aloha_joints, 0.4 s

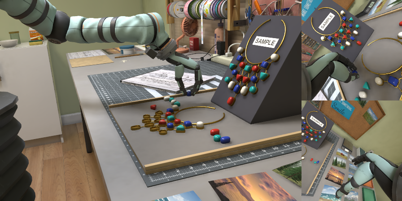R joints 124 34 -89 104 -129 93 -109, 464 56 325, 0 0 -100, 100 0 0, 81, tips 13 -10 103, 18 89 104, 3 90 105. L joints 14 60 -13 103 57 -68 53, 494 415 50, 1 0 -100, -99 -13 -1, 8, tips 13 -29 105, 18 -49 106, 4 -50 105. Torso joints 232. Camera 485 -395 286, -11 95 -30, 99 10 -7
[0.238, 1.045, -0.227, 1.789, 1.000, -1.185, 0.931, 0.10, 0.013, -0.029, 0.105, 0.018, -0.049, 0.106, 0.004, -0.050, 0.105, 2.169, 0.593, -1.555, 1.813, -2.253, 1.631, -1.898, 1.00, 0.013, -0.010, 0.103, 0.018, 0.089, 0.104, 0.003, 0.090, 0.105, 0.232]

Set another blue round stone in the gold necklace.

[0.120, 1.049, -0.229, 2.030, 0.939, -1.246, 1.030, 0.00, 0.013, -0.035, 0.103, 0.018, -0.045, 0.104, 0.004, -0.048, 0.104, 2.169, 0.592, -1.556, 1.812, -2.253, 1.631, -1.899, 1.00, 0.013, -0.010, 0.103, 0.018, 0.089, 0.104, 0.003, 0.090, 0.105, 0.232]
